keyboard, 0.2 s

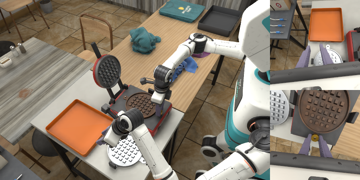R 87 870 644, 0 100 0, 42 0 91, 28. L -169 788 452, -53 82 22, 39 0 92, 36. Base. Camera 1770, -3 74 67, 100 4 0

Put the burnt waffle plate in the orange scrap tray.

R> r1 q23 x28
